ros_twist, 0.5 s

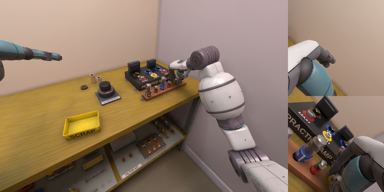R 825 -366 52, 28 -21 -94, 92 34 20, 12, tips 21 40 153, 34 72 155, 9 73 154. L 690 210 298, 85 -40 -34, -44 -90 -5, 119, tips 21 13 152, 30 -130 154, 6 -130 154. Base. Head -14 38. Camera 263 -22 415, 77 -20 -61, -25 -97 0

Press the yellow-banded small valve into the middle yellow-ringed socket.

right_twist: {linear: {x: 0.011, y: 0.012, z: 0.065}, angular: {x: 0.00, y: 0.00, z: 0.00}}
right_gripper: {position: 0.000}
right_thumb: {thumb_x: 0.003, thumb_y: 0.016, thumb_z: -0.007}
right_index: {index_x: -0.002, index_y: -0.011, index_z: -0.003}
right_middle: {middle_x: -0.001, middle_y: -0.011, middle_z: -0.004}
left_twist: {linear: {x: 0.000, y: 0.000, z: 0.000}, angular: {x: 0.00, y: 0.00, z: 0.00}}
left_gripper: {position: 0.119}
left_thumb: {thumb_x: 0.000, thumb_y: 0.000, thumb_z: 0.000}
left_index: {index_x: 0.000, index_y: 0.000, index_z: 0.000}
left_middle: {middle_x: 0.000, middle_y: 0.000, middle_z: 0.000}
cmd_vel: {linear: {x: 0.000, y: 0.000}, angular: {z: 0.000}}
head: {pan: 0.00, tilt: 0.00}
